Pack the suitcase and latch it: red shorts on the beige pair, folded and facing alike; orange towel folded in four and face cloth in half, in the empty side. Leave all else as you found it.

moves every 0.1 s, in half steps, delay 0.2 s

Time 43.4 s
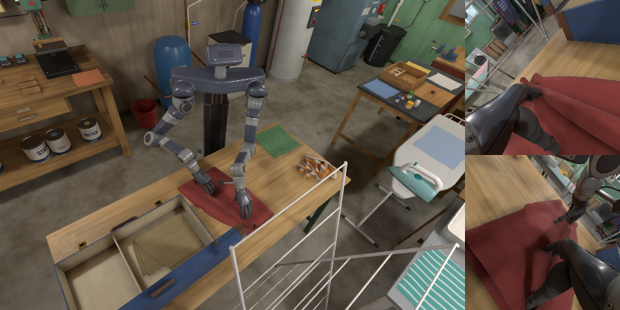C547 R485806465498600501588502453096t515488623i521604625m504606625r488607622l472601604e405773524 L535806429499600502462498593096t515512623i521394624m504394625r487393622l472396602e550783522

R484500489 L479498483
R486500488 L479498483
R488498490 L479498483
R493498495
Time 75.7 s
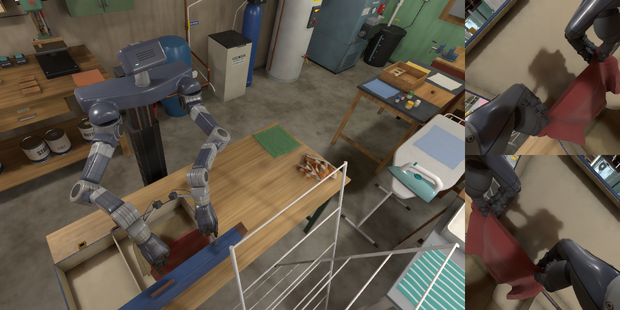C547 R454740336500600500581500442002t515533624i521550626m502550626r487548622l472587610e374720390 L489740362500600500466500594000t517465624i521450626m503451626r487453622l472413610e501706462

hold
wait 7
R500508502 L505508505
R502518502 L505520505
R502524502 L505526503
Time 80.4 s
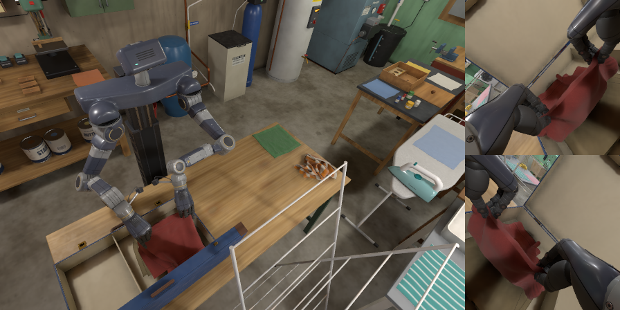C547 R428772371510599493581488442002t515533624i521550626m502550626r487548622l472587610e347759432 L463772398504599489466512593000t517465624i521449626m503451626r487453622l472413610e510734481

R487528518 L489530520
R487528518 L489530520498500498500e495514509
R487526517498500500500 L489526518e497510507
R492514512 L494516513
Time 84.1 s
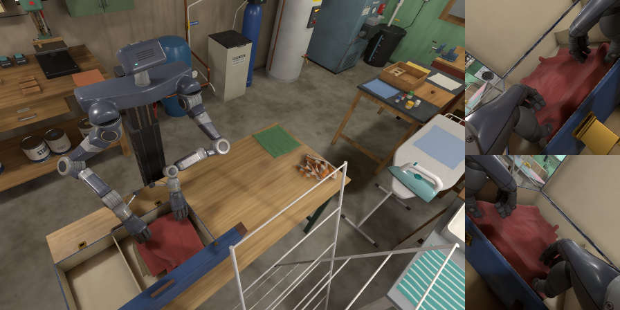C547 R417798385512599492581486442037t514521624i521573625m504572626r487568622l472574610e326749447 L453798412505599487466514593036t515479624i521427625m504429625r487432622l473425610e505748490

Lt500499500
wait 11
R503498504 L502498502
hold
hold
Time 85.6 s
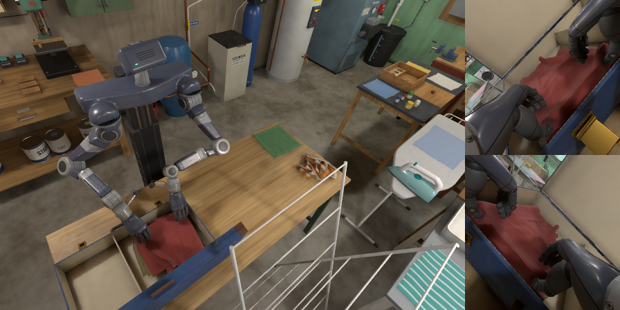C547 R417798385512599492581486442036t515522625i521572625m504572626r487572622l472574609e326749447 L453798412505599487466514593036t515479624i521428625m504428625r487427621l472426609e505748490

hold
R500488502500500502500e496492487 L500488502
R500476502501500504500e494484477 L500476502502500502500
R502470502503500504500e493482473 L502470500
R502470500e493482471 L502470500502500502500
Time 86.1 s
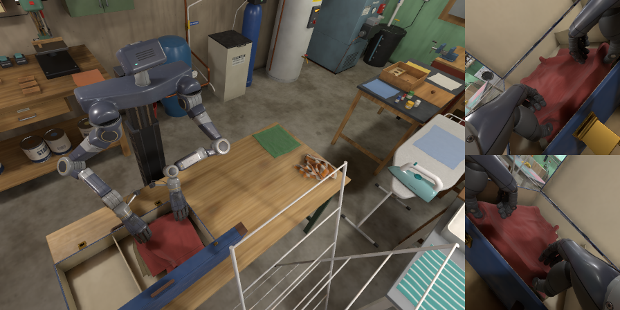C547 R418797385511599492581486442036t515522625i521572625m504572626r487572622l473574609e325748446 L453797411505599487466514593036t515479624i521428625m504428625r487427621l472426609e505748490

R502470500500500502500e496486474 L502472500504500501500
R502472500501500504500e501490480 L502472500
R502472500503500504500 L502472500502500502500
R502470502 L502470502504500501500
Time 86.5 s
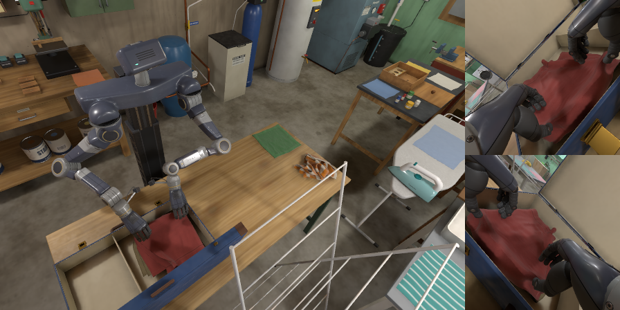C547 R418791384509599494581489442036t515522625i521572625m504572626r487572622l473574609e324745440 L453792411504599489466511593036t515479624i521428625m504428625r487427621l472426609e506746488

R504460499502500502500 L502460500
R504448499503500504500 L502450498504500501500e506476479
R504444499503500504500 L504446499e508472478
R504444497501500504500 L504444499504500501500e505474481
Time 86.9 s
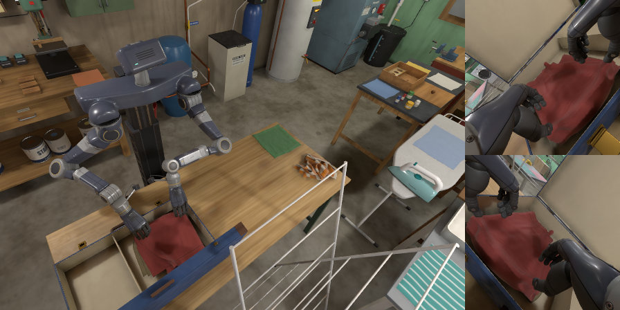C547 R418784384507600495581492442035t515522625i521572625m504572626r487572622l473574609e324742436 L453784410503600492466508594036t515479624i521428625m504428625r487427621l472426609e507743486

R504446497503500504500 L504444499504500501500e503474479
R504446499503500504500e514484463 L504444497504500501500
R504444499503500504500e514486465 L502444498504500501500
R504444497503500504500 L502444498505500503500
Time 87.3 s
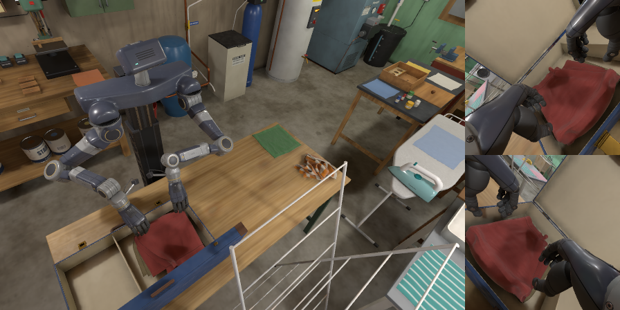C547 R419773383504600497581495442035t515522625i521572625m504572626r487572622l473574609e324737428 L454773410502600495466505594036t515479624i521428625m504428625r487427621l472426609e508737482

R502444498503500506500 L504446499
R502448500 L504448499504500501500
R504468501 L502468502
L500490502
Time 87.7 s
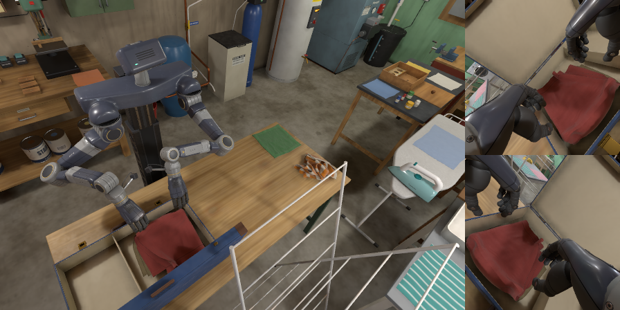C547 R419760382501600500581499442035t515522625i521572625m504572626r487572622l473574609e327732420 L455760409500600499466501594036t515479624i521428625m504428625r487427621l472426609e508731477

L500498502
hold
R503500504t500496500i500504501m500504500r500504500l500504500 L507500505t500504500i500496500m500495500r500495500l500495500
R526504512t500491500i500508501m500508500r500508500l500507500 L537504512t500508500i500492500m500492500r500492500l500492500
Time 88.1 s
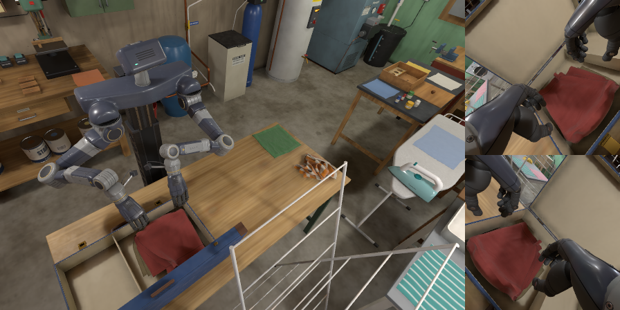C547 R420756382500600500581500442035t515522625i521572625m504572626r487572622l473574609e327730418 L455756409500600500466500594036t515479624i521428625m504428625r487427621l472426609e508729476

R552508519500502500500t500492500i500507500r500508500 L567508521l501493500e543510551
R565510523l500505500 L584512526e550510567
R565510521500502502500 L584512528e544514569
R563508522500504500500i500501500 L582510529l500499500e537514571
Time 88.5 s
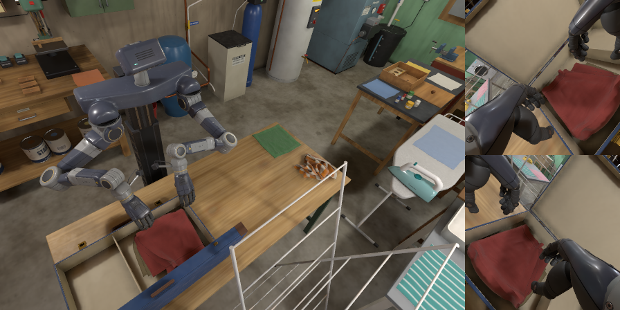C547 R427757384500600500581500441050t515514625i521579626m504580626r487580622l472581609e331731414 L465757411500600500466500594050t515485624i521420625m504421625r487420621l472418609e513730481

R561508522 L580510527e533512572
R561510522498502500500 L580510527e526510571
R561510522 L582510527e522510569
R563510522500502500500 L582510527e518508568
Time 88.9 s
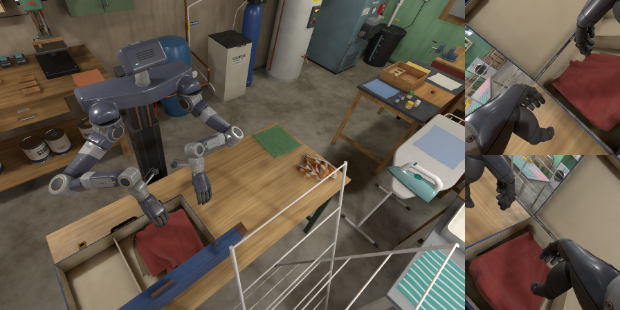C547 R441760388500600500580500440052t515513625i521580626m504580626r487581622l472582609e343731405 L483760417500600500466500594052t515487624i521420625m504420625r487420621l473417609e521733497

R563510522 L582510527e513506565
R561510522500502498500 L581510525e511504563
R560510520 L579510525500502500500e508502558
R560510520500502500500 L580510527e505502554
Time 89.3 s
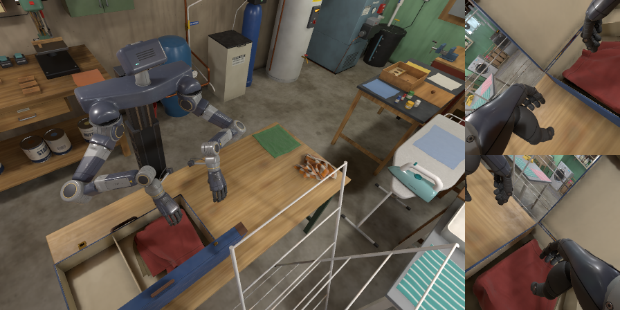C547 R455762393499600500579501438052t515513625i521580626m504580626r487581622l472582609e357732398 L501762422500600500466500594052t515487624i521420625m504420625r487420621l473417609e525735512

R560510520500504500500 L582510527e502500548
R561510522 L581510525e501500542
R560510520498502498500 L579510525e501498538
R560510520 L579510525e499496533
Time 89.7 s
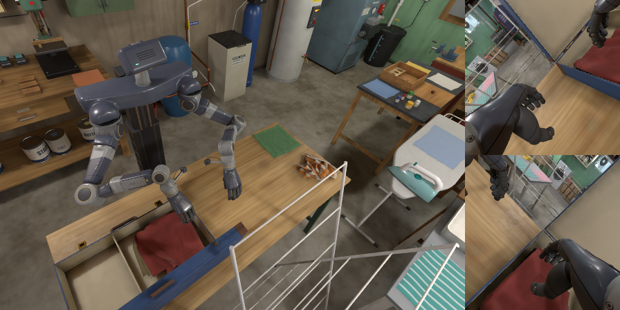C547 R469765397500600501577501437052t515513625i521580626m504580626r487581622l472582609e372732395 L519765427500600500467500594052t515487624i521420625m504420625r487420621l473417609e527736525

R560508520500502500500 L579508525e501494528
R560510520 L579508525
R556510519500502498500 L575508524
R532504511 L545506515
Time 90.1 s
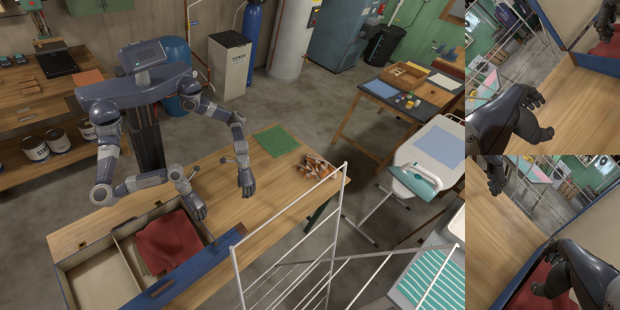C547 R483767401499600500577501436052t515513625i521580626m504580626r487581622l472582609e386731395 L537767432500600500467500594052t515487624i521420625m504420625r487420621l473417609e527735532

R509500505
hold
hold
L496498501
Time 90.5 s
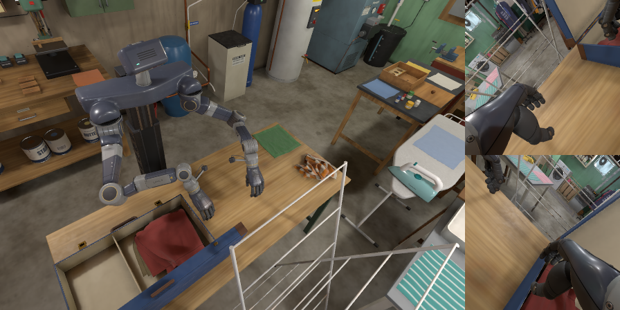C547 R489768403500600500576500435052t515513625i521580626m504580626r487581622l472582609e394731397 L546768435500600500467500594052t515487624i521420625m504420625r487420621l473417609e526734535

hold
R496500501
R496500499 L496498501
hold
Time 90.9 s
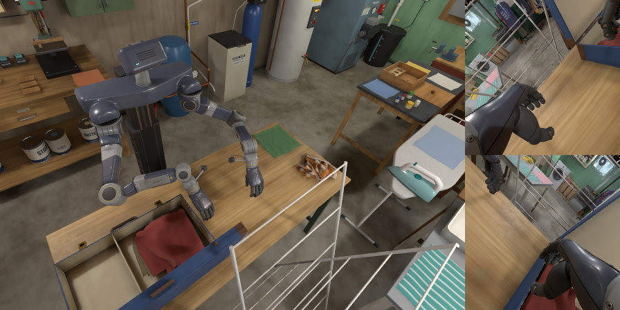C547 R489768403500600500576500435052t515513625i521580626m504580626r487581622l472582609e394731397 L545768435500600500467500594052t515487624i521420625m504420625r487420621l473417609e526734535

hold
hold
hold
B500503500
B501509501
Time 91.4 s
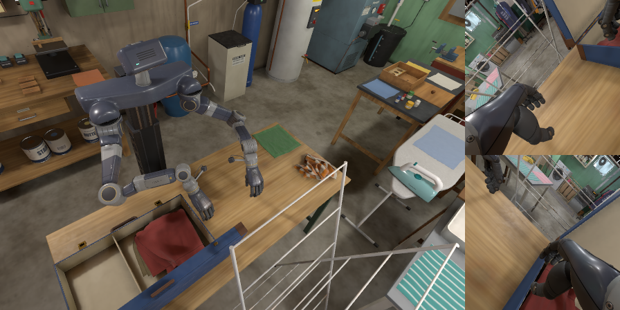C547 R489768402500600500576500435052t515513625i521580626m504580626r487581622l472582609e394731397 L545768435500600500466500594052t515487624i521420625m504420625r487420621l473417609e526734535

R498498502 B501517503
B501523504
B502529505
B502535506
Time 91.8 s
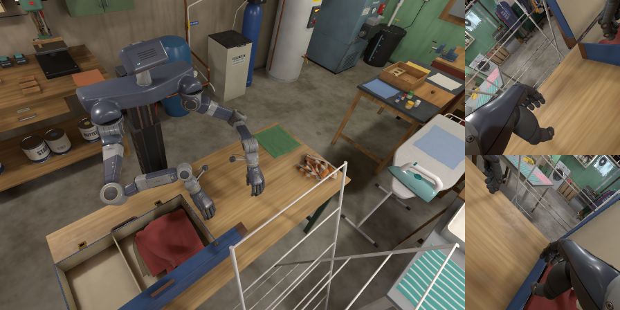C547 R492768404501600500576500435052t515513625i521580626m504580626r487581622l472582609e397731399 L548768437500600500466500594052t515487624i521420625m504420625r487420621l473417609e529734537

B502541507
B502546507
B503550508
L500500502 B503554509
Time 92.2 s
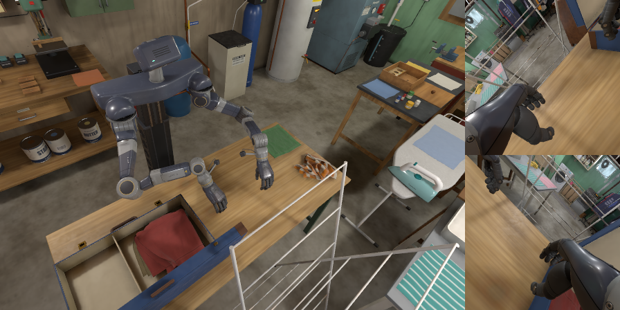C547 R504768413500600500577500437052t515513625i521580626m504580626r487581622l472582609e412731407 L560768446500600500465500594052t515487624i521420625m504420625r487420621l473417609e541734548

B503558510
B503561510
B504563511
B504565511
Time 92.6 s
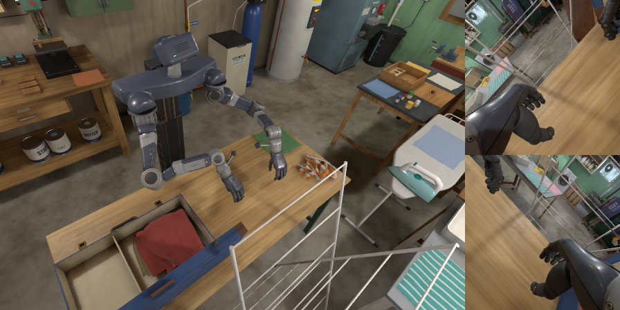C547 R528768431500600500579500439052t515513625i521580626m504580626r487581622l472582609e434731421 L583768466500600500462500592052t515487624i521420625m504420625r487420621l473417609e560734565

B503567511
B503567511
B504566511
B504565511
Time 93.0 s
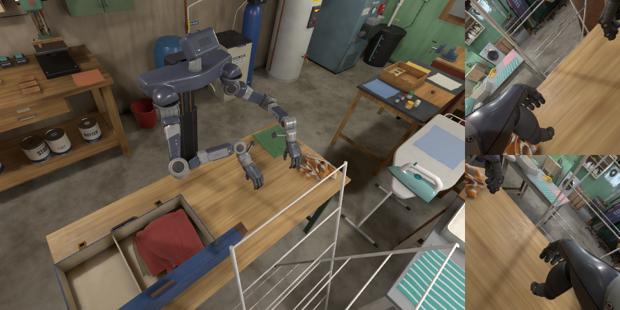C547 R555768451500600500581500442052t515513625i521580626m504580626r487581622l472582609e460731438 L608768488500600500459500591052t515487624i521420625m504420625r487420621l473417609e581735586

B503564511
B503562510
B503559510
B503556510
